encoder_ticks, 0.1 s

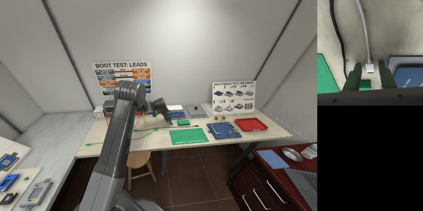R joints 72 59 68 -31 46 84, 130 -674 16, -29 -28 -91, 70 -71 0, 32. Torso joints 460. Base. Camera -124 -78 666, 43 -68 -60, -85 -53 0
2871,2722,2821,1700,2568,2998,32,460,0,0,2048

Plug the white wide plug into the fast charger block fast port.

2871,2725,2817,1701,2575,3008,0,460,0,0,2048
